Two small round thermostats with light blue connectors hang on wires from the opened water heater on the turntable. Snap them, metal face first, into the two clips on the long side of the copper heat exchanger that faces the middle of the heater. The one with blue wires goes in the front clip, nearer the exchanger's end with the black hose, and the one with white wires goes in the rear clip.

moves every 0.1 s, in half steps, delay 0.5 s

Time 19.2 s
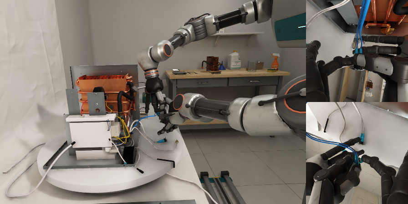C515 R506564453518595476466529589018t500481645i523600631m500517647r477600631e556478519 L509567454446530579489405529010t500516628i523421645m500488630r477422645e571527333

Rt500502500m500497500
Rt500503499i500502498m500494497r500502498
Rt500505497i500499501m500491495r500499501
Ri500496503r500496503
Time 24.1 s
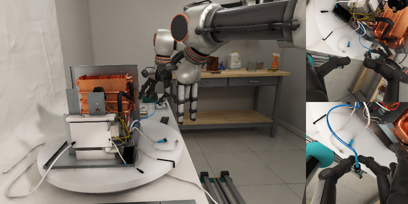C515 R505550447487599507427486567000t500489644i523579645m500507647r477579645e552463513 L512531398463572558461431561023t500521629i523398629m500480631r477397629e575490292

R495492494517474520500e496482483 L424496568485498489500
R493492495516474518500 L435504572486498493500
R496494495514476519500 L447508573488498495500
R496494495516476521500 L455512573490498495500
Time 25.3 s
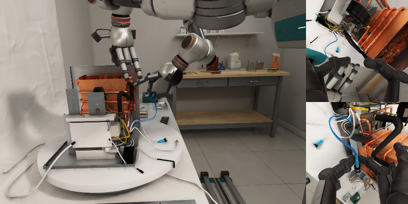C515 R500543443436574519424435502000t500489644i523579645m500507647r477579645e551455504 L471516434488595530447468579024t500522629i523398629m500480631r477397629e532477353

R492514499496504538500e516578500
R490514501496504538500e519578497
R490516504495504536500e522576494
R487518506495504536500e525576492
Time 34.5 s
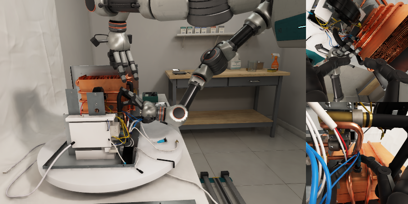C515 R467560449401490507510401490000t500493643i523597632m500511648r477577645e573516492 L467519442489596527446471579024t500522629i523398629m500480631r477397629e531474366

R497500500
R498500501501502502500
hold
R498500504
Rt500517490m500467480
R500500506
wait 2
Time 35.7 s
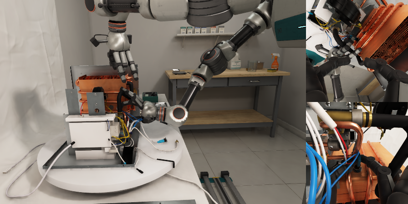C515 R467560450401489507511401490000t500493643i523597633m500510648r477577645e573516492 L467519441489596527446471579024t500522629i523398629m500480631r477397629e531474366

R502502499507502502500
R502502499507502502500
hold
hold
R504502499
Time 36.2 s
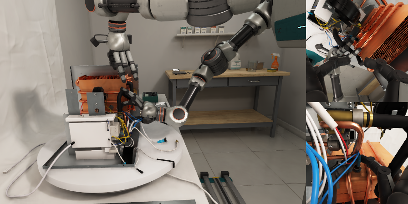C515 R467560450401488508511401489000t500493643i523597633m500510648r477577645e573517491 L467519442489596527446471579024t500522629i523398629m500480631r477397629e531474366

R506502498501500502500
R506502500
R505502503503502503500
R504502505
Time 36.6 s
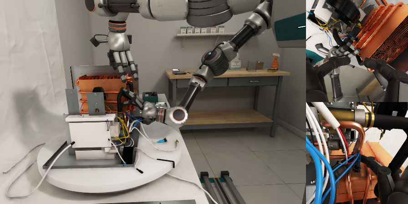C515 R467560450401487508512402487000t500493643i523598632m500510648r477577645e573517490 L467519442489596527446471579024t500522629i523398629m500480631r477397629e531474366

R502502506
R499502508
hold
R498502507
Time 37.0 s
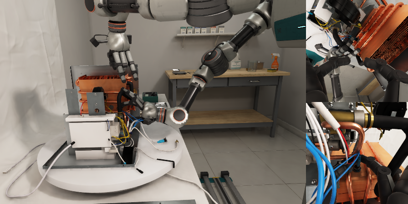C515 R468560449401486507513402487000t500493643i523597633m500510648r477577645e573517491 L467519442489596527446471579024t500522629i523398629m500480631r477397629e531474366

hold
hold
hold
hold
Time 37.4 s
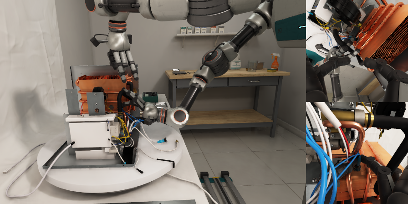C515 R468560450401485508514402487000t500493643i523597633m500510648r477577645e574518490 L467519441489596527446471579024t500522629i523398629m500480631r477397629e531474366

hold
hold
R497500505500500500500
hold
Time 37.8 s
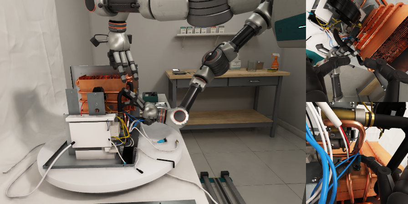C515 R468560450401485508514402487000t500493642i523597633m500510648r477577645e574518490 L467519441489596527446471579024t500522629i523398629m500480631r477397629e531474366

hold
hold
hold
hold
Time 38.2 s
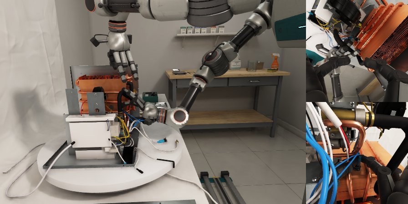C515 R468560450401485508514402487000t500494642i523597633m500510648r477577645e574518490 L467519441489596527446471579024t500522629i523398629m500480631r477397629e531474366

R498502504
hold
hold
R498500504
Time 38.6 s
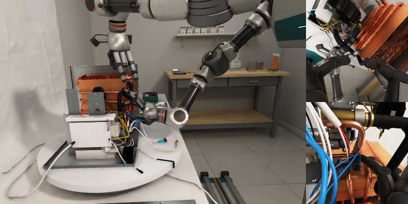C515 R468560450401485507514402487000t500494642i523597633m500510648r477577645e574518491 L467519441489596527446471579024t500522629i523398629m500480631r477397629e531474366

hold
hold
hold
hold
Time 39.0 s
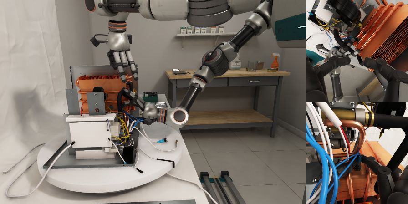C515 R468560450401485507514402487000t500494642i523597633m500510648r477577645e574518490 L467519442489596527446471579024t500522629i523398629m500480631r477397629e531474366

hold
hold
hold
hold
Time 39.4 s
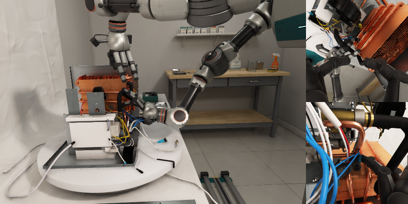C515 R468560450401485507514402487000t500494642i523596633m500510648r477577645e574518491 L467519442489596527446471579024t500522629i523398629m500480631r477397629e531474366

hold
hold
hold
hold
Ri500493504m500467481
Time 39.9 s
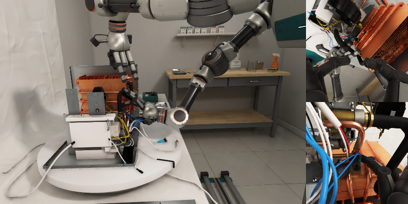C515 R468560450401485508514402487000t500494642i523596634m500510648r477577645e574518491 L467519442489596527446471579024t500522629i523398629m500480631r477397629e531474366

hold
Rt500518490i500494504m500466479
R498502501t500523486i500495503m500457470r500501500
R499502496t500524485i500496503m500456469
R500502494503500500500m500456468
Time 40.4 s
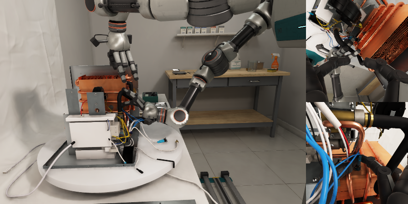C515 R468560450401485508514402487000t500494642i523596634m500510648r477577645e574518491 L467519442489596527446471579024t500522629i523398629m500480631r477397629e531474366

R502502493504500499500
R503502492504502499500
R505500493503504500500
hold
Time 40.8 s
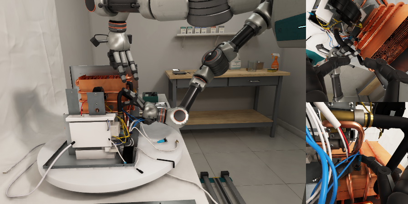C515 R468560450401485508514402487000t500494642i523595634m500511648r477577645e574518491 L467519442489596527446471579024t500522629i523398629m500480631r477397629e531474366

hold
Rt500522486i500494504
hold
hold
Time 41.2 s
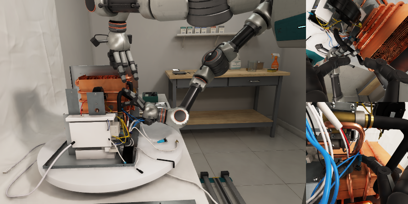C515 R469560450401485508514402486000t500495641i523596633m500511648r477578645e574518490 L467519442489596527446471579024t500522629i523398629m500480631r477397629e531474367

hold
hold
hold
hold
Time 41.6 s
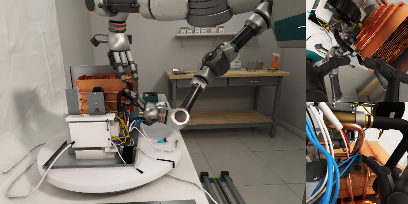C515 R469560450402485509514402486000t500495641i523595634m500511648r477578645e574518490 L467519442489596527446471579024t500522629i523398629m500480631r477397629e531474366

hold
hold
hold
hold
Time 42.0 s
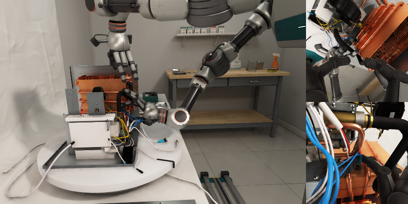C515 R469560450402485509514402486000t500495641i523595634m500511648r477578645e574518490 L467519442489596527446471579024t500522629i523398629m500480631r477397629e531474366

Rt500522487m500455467
hold
hold
hold
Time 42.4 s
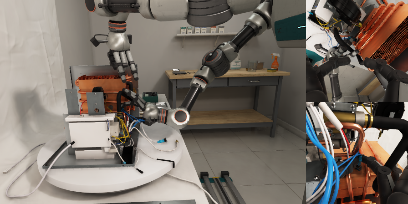C515 R469560450402485509514402486000t500495641i523595634m500511648r477578645e574518490 L467519442489596527446471579024t500522629i523398629m500480631r477397629e531474366

hold
hold
hold
hold
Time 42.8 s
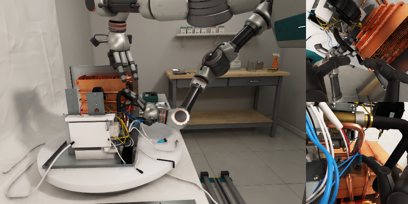C515 R469560449402485509514402486000t500495641i523595634m500511648r477578645e574518490 L467519442489596527446471579024t500522629i523398629m500480631r477397629e531474366

hold
hold
hold
hold
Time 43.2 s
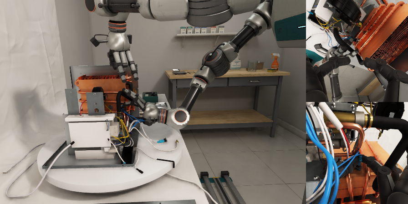C515 R469560449402485509514402486000t500495641i523595634m500511648r477578645e574518490 L467519442489596527446471579024t500522629i523398629m500480631r477397629e531474366

hold
hold
hold
hold
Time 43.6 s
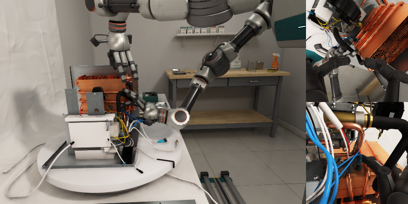C515 R469560449402485509514402485000t500495641i523594635m500511648r477578645e574518490 L467519442489596527446471579024t500522629i523398629m500480631r477397629e531474366

Rt500521488m500454466
hold
hold
hold
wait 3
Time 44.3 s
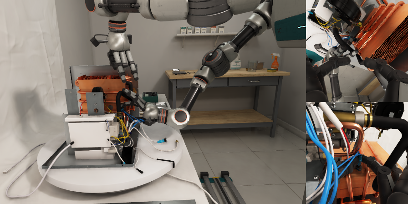C515 R469560449402485509514402485000t500495641i523594635m500511649r477578645e574518490 L467519442489596527446471579024t500522629i523398629m500480631r477397629e531474366

hold
hold
hold
hold
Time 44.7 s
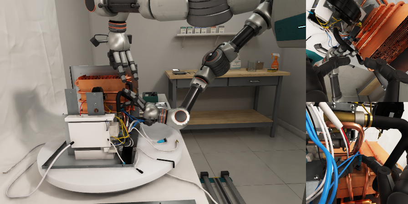C515 R469560449402485509514402485000t500495641i523594635m500511649r477578645e574518489 L467519442489596527446471579024t500522629i523398629m500480631r477397629e531474366

hold
hold
hold
hold
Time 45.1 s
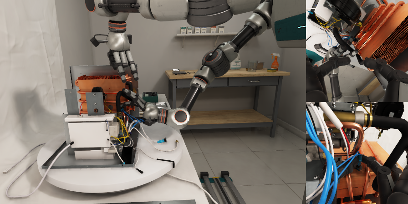C515 R469560449402485509514402485000t500495641i523594635m500511649r477578645e574518489 L467519442489596527446471579024t500522629i523398629m500480631r477397629e531474366

hold
hold
hold
hold
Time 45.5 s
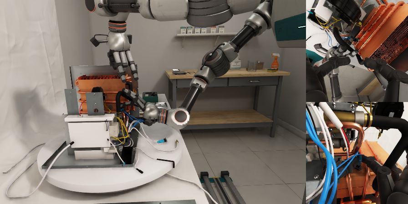C515 R469560449402485509514402485000t500495641i523594635m500511649r477578645e574518489 L467519442489596527446471579024t500522629i523398629m500480631r477397629e531474366

Ri500495503m500454465
hold
hold
hold
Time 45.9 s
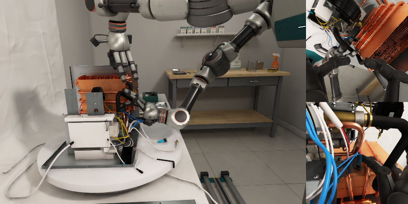C515 R469560449402485509514402485000t500495641i523594635m500511649r477578645e574518489 L467519442489596527446471579024t500522629i523398629m500480631r477397629e531474366

hold
hold
hold
hold
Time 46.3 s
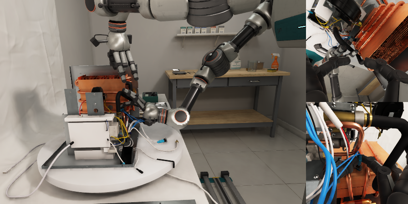C515 R469560449402485509514402485000t500495641i523593635m500511649r477578645e574518489 L467519442489596527446471579024t500522629i523398629m500480631r477397629e531474366

hold
hold
hold
hold
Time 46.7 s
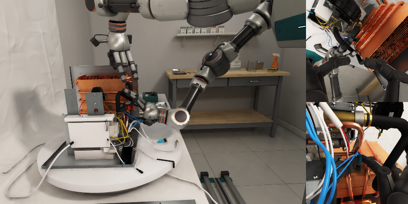C515 R469560449402485509514402485000t500495641i523593635m500511649r477578645e574518489 L467519442489596527446471579024t500522629i523398629m500480631r477397629e531474366

hold
hold
hold
Rt500520489m500454464
